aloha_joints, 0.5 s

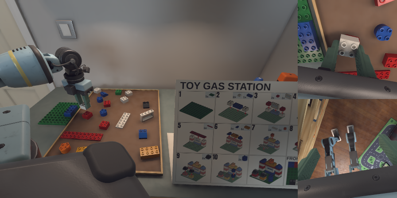R joints 139 39 -79 129 -64 98 -86, 339 -135 178, 0 0 -100, 0 -100 0, 110. L joints 110 119 -78 111 -84 91 24, 237 626 68, 0 0 -100, 52 -85 0, 30. Torso joints 366. Base. Head 53 34. Camera 182 70 425, 50 66 -57, 80 -60 0
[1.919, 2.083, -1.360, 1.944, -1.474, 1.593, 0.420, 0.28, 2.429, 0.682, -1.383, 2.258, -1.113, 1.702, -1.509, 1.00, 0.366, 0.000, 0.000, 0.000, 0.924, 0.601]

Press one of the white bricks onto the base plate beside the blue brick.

[1.933, 2.338, -1.435, 1.984, -1.461, 1.547, 0.516, 0.19, 2.429, 0.680, -1.384, 2.257, -1.114, 1.703, -1.509, 1.00, 0.365, 0.000, 0.000, 0.000, 0.924, 0.602]
